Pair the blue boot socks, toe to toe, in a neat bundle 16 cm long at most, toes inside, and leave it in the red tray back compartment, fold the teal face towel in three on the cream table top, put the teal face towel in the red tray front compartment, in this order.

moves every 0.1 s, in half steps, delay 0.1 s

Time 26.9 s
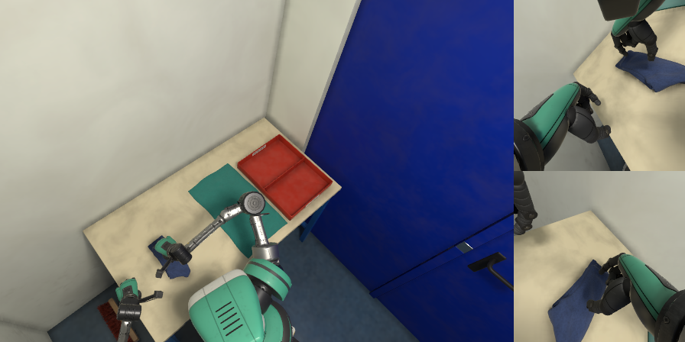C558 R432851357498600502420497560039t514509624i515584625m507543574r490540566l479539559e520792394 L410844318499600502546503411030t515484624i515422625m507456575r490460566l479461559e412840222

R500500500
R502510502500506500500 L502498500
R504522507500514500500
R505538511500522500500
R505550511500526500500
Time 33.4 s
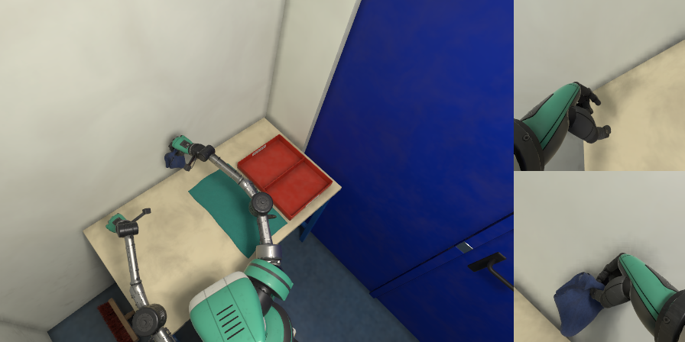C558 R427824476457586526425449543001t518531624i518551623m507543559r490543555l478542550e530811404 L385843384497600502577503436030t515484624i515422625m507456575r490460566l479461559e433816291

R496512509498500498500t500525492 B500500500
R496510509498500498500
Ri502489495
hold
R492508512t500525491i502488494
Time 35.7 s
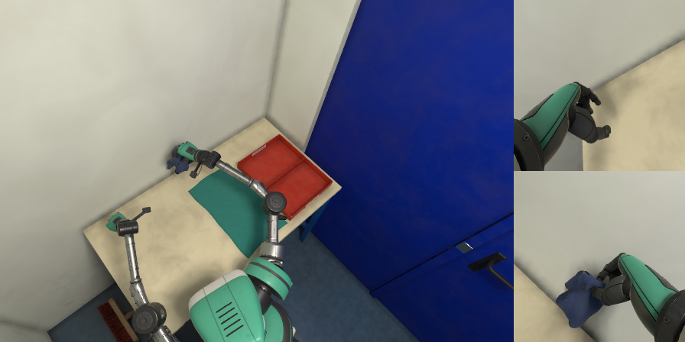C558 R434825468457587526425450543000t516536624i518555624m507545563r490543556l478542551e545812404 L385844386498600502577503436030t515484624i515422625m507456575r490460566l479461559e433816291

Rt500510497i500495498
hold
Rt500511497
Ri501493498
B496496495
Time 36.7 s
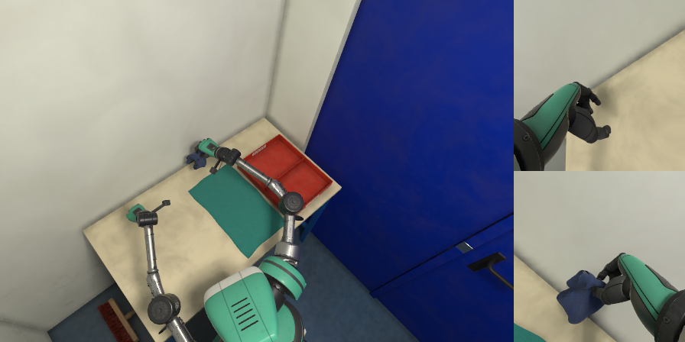C558 R463825477460587529429450549000t516536625i517557625m507545563r490543556l478542551e564811404 L407844399498600502572503430030t515484624i515422625m507456575r490460566l479461559e445816299

B461470457
B462470457
B464472460
B469475465
B476480472
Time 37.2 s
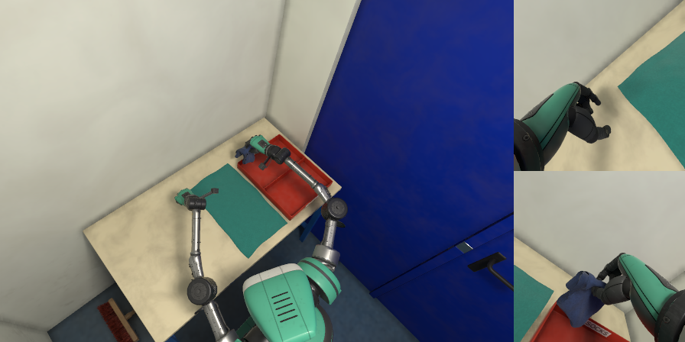C558 R522825487464587535437450560000t515536625i517557625m507545563r490543556l478542551e611811400 L455844419498600502560503420030t515484624i515422625m507456575r490460566l479461559e476816314

B484487481
B492494491
hold
hold
hold
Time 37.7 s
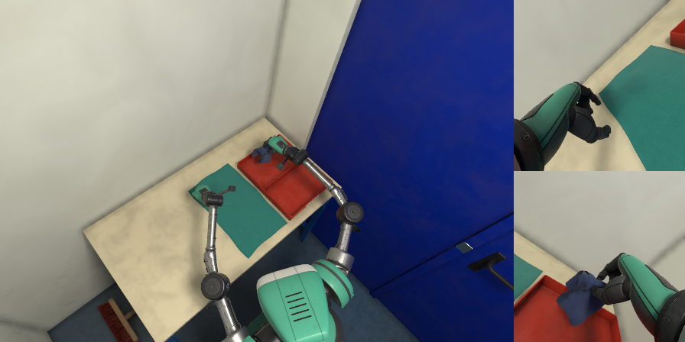C558 R539825488466587537440450562000t515536625i517557625m507545563r490543556l478542551e628812396 L469844423498600502556503417030t515484624i515422625m507456575r490460566l479461559e488816319

hold
hold
hold
hold
hold
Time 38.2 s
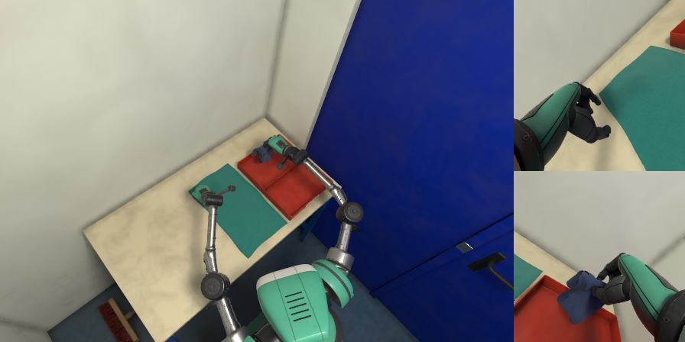C558 R539825488466587537440450563000t515536625i517557625m507545563r490543556l478542551e628811396 L469844423498600502556503417030t515484624i515422625m507456575r490460566l479461559e488816319

hold
hold
hold
hold
hold
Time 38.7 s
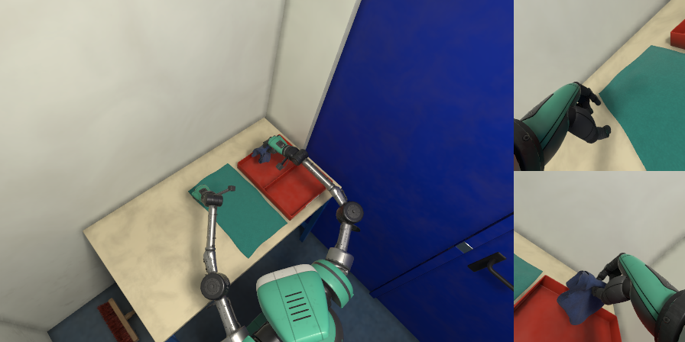C558 R539825488466587537440450563000t515536625i517557625m507545563r490543556l478542551e628811396 L469844423498600502556503417030t515484624i515422625m507456575r490460566l479461559e488816319

R500500500
R504506507
R506516519
R510532537
R512546546500502500500
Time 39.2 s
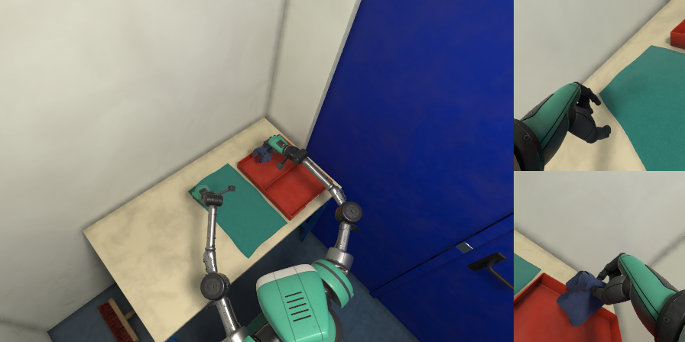C558 R540828491466587537440450562000t515536625i517557625m507545563r490543556l478542551e627812396 L469844423498600502556503417030t515484624i515422625m507456575r490460566l479461559e488816319

R513558540498502500500t501511496i501491497
R511560524498502498500t501514495i501489496e490510502
R517560502497502497500t501511496i501491497e508502498
R519556486497500497500t501510497i501492498e525504492
R527554474495500495500e535506490
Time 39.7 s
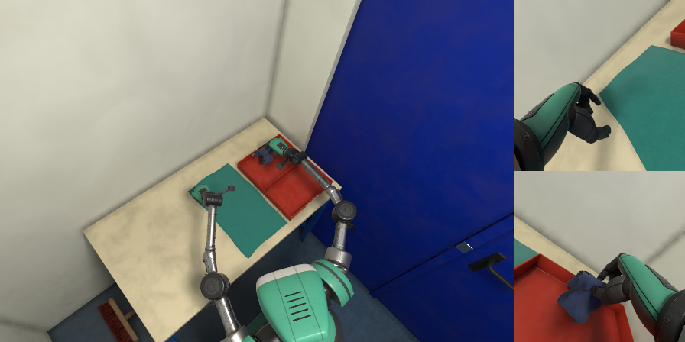C558 R544844498468588535440453565000t515537624i516557625m507545563r490543556l478542551e623815398 L469844423498600502556503417030t515484624i515422625m507456575r490460566l479461559e488816319

R530548469490500492500
R532536466490500490500t501512497i501490497
R533530464490500490500t502514496i502488496
R531528465490500490500t502512496i502490497
R530526467490500492500t502515495i502488496
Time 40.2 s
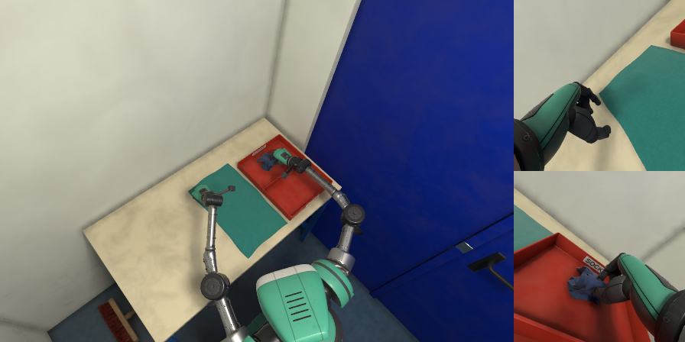C558 R552856489475593528437463568000t515536625i516556625m507545563r490543556l478542551e633816395 L469844423498600502556503417030t515484624i515422625m507456575r490460566l479461559e488816319

R521518475492500493500t501513496i501490497
R515510482493500495500t501514495i501489496
R508504490t501507497i501496498m500500502r500499502l500499501
R503498495t501494499i500508500m500499504r500499504l501498505
R503496497t500485499i499516500m499499509r500496507l500499506
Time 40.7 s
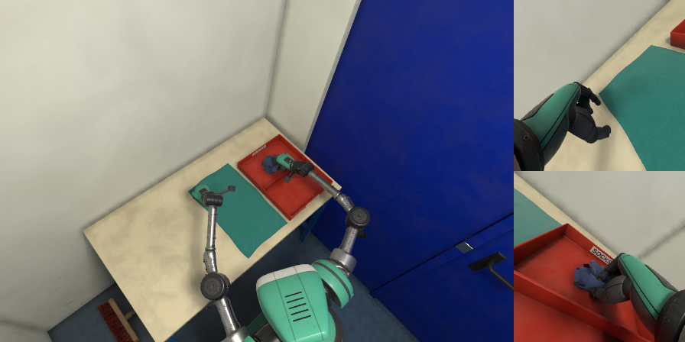C558 R557859483479595523436469570000t515536625i516557625m507545564r490543557l478541551e638818392 L469844423498600502556503417030t515484624i515422625m507456575r490460566l479461559e488816319

R503496497t500484500i499516500m499499505r500498508l501498507
Ri499513500r500499505
Rt500496500i499506500m500500502r500501503
Ri500500501m500500504r500500501l500500501
Ri500498500m500500504
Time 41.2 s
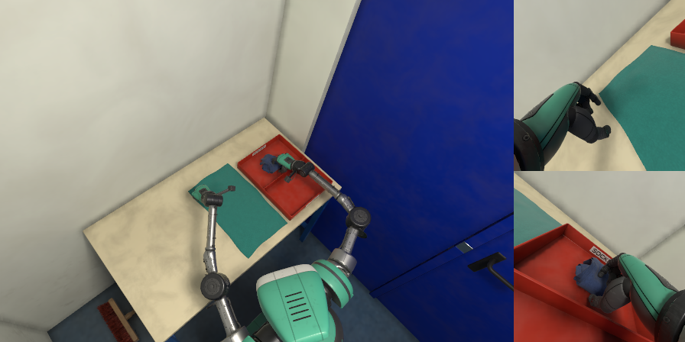C558 R557859483479595523436469570025t515520624i515576625m506543571r490540565l479539559e639818392 L469844423498600502556503417030t515484624i515422625m507456575r490460566l479461559e488816319

R500498500
hold
hold
R502498500
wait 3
R502488498
R503474497t500497500i500503500
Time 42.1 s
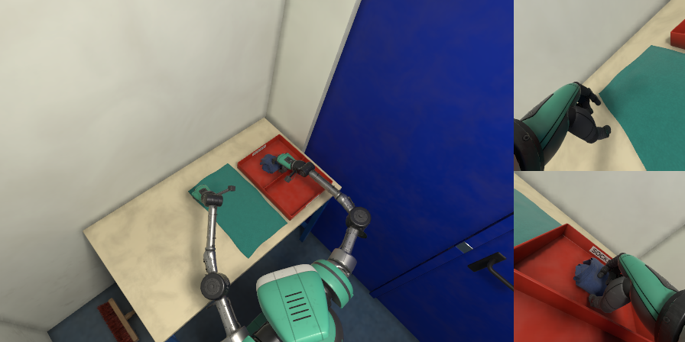C558 R557859483479595523436469570024t515520624i515574625m506543574r490540566l479539560e639818392 L469844423498600502556503417030t515484624i515422625m507456575r490460566l479461559e488816319

R505454495
R502440491t500497500i500503500
R489442486497498497500t500498500i500502500
R469452480495496495500
R441468474494494491500
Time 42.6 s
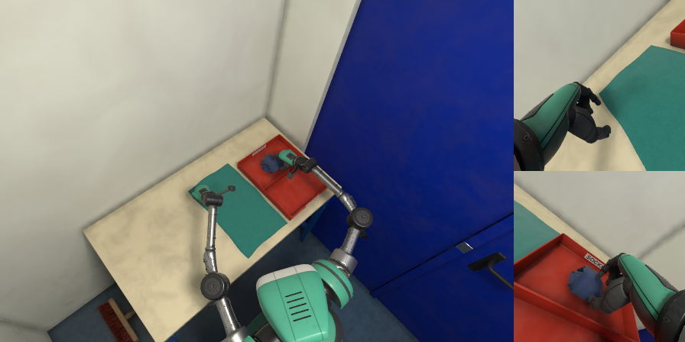C558 R557847481479595522435470570029t515517624i515577625m506543574r490540566l479539560e639815391 L469844423498600502556503417030t515484624i515422625m507456575r490460566l479461559e488816319

R419484469492494490500
R408494465489494488500
R404496466489492486500e424472519
R402496466489492488500e416478518
R404498466489492488500
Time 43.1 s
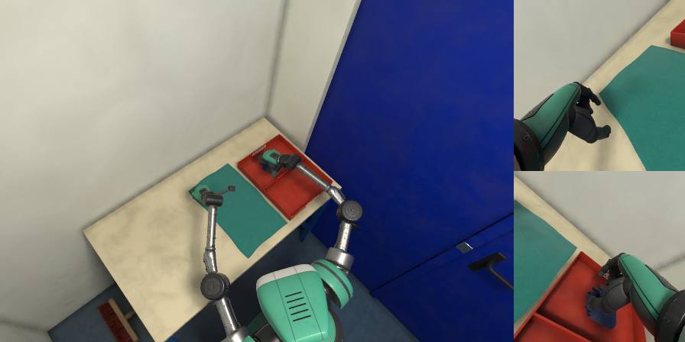C558 R536842473488599512428483568029t515516624i515578625m506543574r490540566l479539560e624807396 L469844423498600502556503417030t515484624i515422625m507456575r490460566l479461559e488816319

R411502466489494488500 L502506502
R419510469490494490500 L505518503
R442534478494496493500 L507536505e496508499
R467552489497496497500 L508544507e496508499
R489550494 L508536507500498500500e500508502
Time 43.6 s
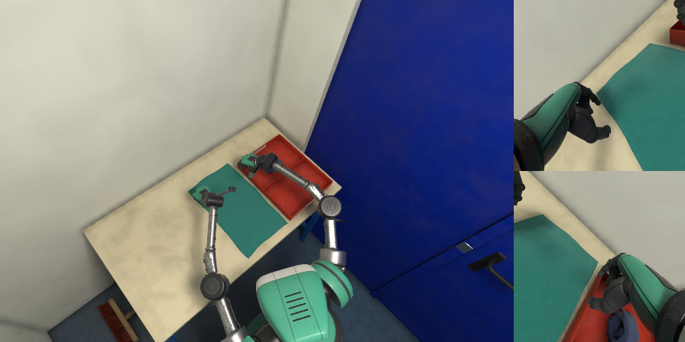C558 R514846464498600502423497564029t515516624i515578625m506543574r490540566l479539560e603803398 L469849424498600502556503417030t515484624i515422625m507456575r490460566l479461559e488818319

R498536498 L510526506e502508502
R502518500 L505512503e502504502
hold
L500498498
hold
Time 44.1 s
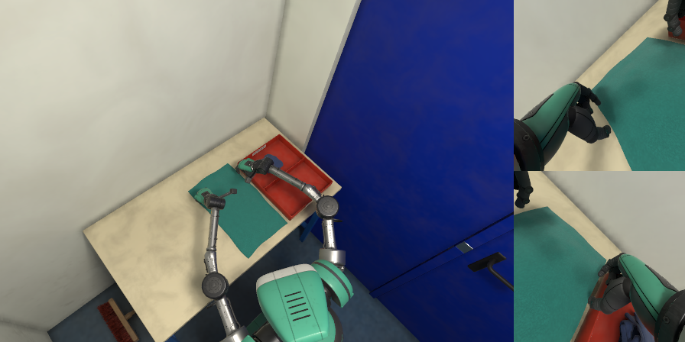C558 R513855464498600502423498563029t515516624i515578625m506543574r490540566l479539560e602806399 L471855425498600502557503418030t515484624i515422625m507456575r490460566l479461559e488819319

R500502500 L500502500
R500514500 L500514500
R500530500 L500530498e491506496
R502548500 L500548498e489514494
R502556500 L500556500e491522496
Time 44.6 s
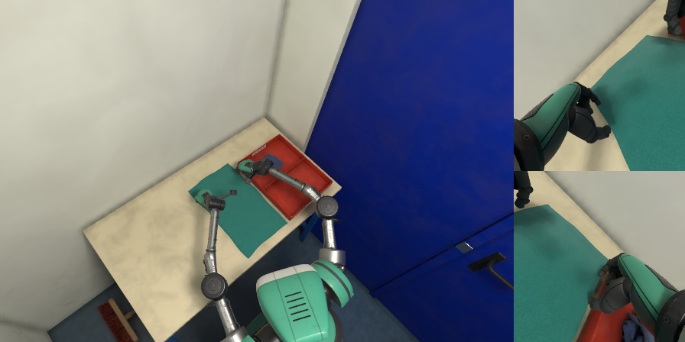C558 R513858464498600502423498563029t515516624i515578625m506543574r490540566l479539560e602807399 L471858425498600502557503418030t515484624i515422625m507456575r490460566l479461559e487820319

R500550500 L502552500500500498500
R500536498t500502500i500498500 L500534498t500498500i500503500
R503518497t501507500i501495500 L501522496t501493500i500505500m500500499
R504518499t502514498i501487498m500500497r500501498l500501498 L502522498t501486498i501514498m500500497r500500498l500500498
R502518502t503521496i502479496r500500497l501500497 L500522498t502480496i502521496r500500497
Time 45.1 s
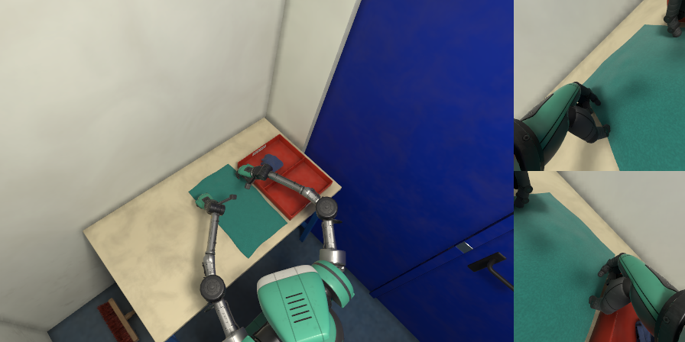C558 R513867463498600502423497563026t513519624i515576625m506543574r490540566l479539560e602810400 L471866425499600503557503418026t515481624i515423625m507456574r490460566l479461559e486824318

R502518502t503521496i502481496m500500497r500500497l501501497 L500520498t502480496i502520496m500500497r500500497l501500497
R502514502t502515497i501486497m500500497r500500497l501501497 L500518498t502484497i502514497m500500497r500500497
R504512499t501510498i501491497m500500497r500500497 L500516498t501490498i501510498m500500497r500500497l501499498
R506512499t501507499i501493498m500500497r500500497l500500498 L502514498m500500497r500500497l500500498
R506512499t501507499i501492498m500500497r500500497l500500498 L503516495t500493499m500500497r500500497l500500498
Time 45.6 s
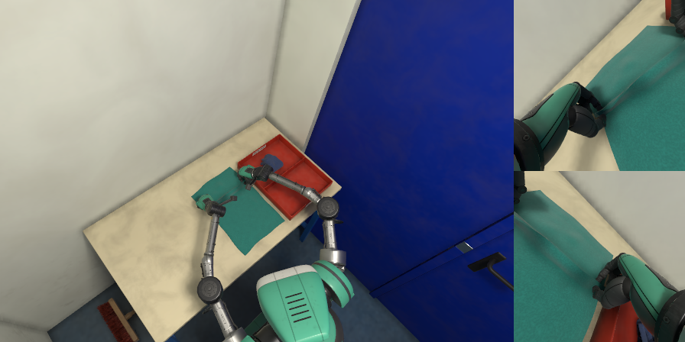C558 R514867462498600502423497563000t516538621i517558623m506543569r490540561l479540555e604810400 L472867424499600503557503418000t516461620i517443622m507456569r490460561l479460556e483825317

R506512499t500506499m500500497l500500498 L503516493m500500497l500500498
R506512499t500507498i501489497m500500497r500501497l500501498 L503516493i501509498m500500497r500499498l500499498
R508512498t500509497i501487496m500500497l500501498 L503516493t501491498i502512497m500500497l500499498
R508512498t500509497i502486495m500501498 Lt501490497i502513496m500499498r500499498
R508512498t500511497i502485495r499501499l500501499 L503516495t501488496i502514495m500499498r499499499l500499499
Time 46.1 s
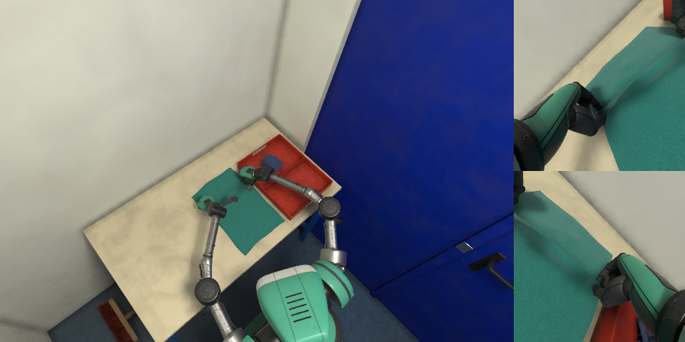C558 R515867461497600502423496563000t517540621i516558623m506544564r490541557l479541552e606810400 L473867423498600504557504418000t516460621i516442623m507456564r491460558l479460552e481825315

R508512498t500511496m500501499 L503518493i502515495r499499499l500499499
R508514498t501512496i503484494r500502499 L503518493r499499499
R508514498i503483494 L503518493t502488495r500498499
R506512501 L501516496t502487495i503516494
Rt500513495
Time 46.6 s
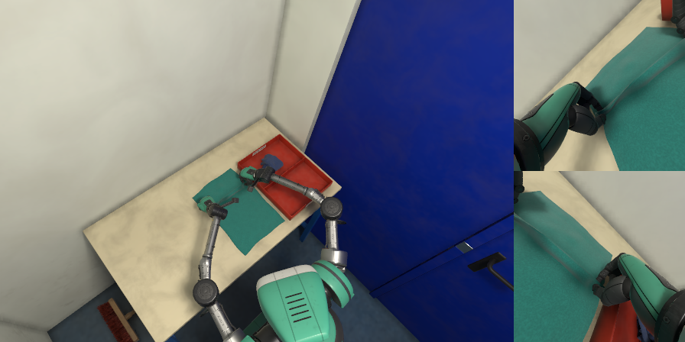C558 R516867460497600502423496563000t517541622i516558624m506545563r490543556l478542551e607809400 L474867422498600504557504418000t516460622i516443624m507455563r490458556l478458551e479825314

R505512503i503483493 L500514498
hold
Lt501487495
hold
R504510501 L500512498
R508498498 L503500495
R509480496 L507482492
R514448491 L512452487t501486495
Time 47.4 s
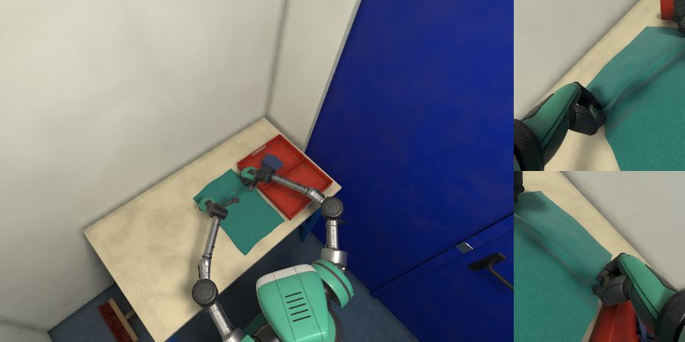C558 R517866460498600502423497563000t517541622i517557624m506545562r490543556l478542551e608809400 L474866421499600503557503418000t516460622i517443624m507455563r490457556l478458551e479825314

R520422479t500511496i502486495 L518424478i502516494
R530416467t499509497i501488496 L529416465e484456481
R540424457t499507498i501490497e552484486 L540424457t501485494
R548438449t500510497i502487496 L548438449i503517493
R553452443t500513495i503485494 L555452441
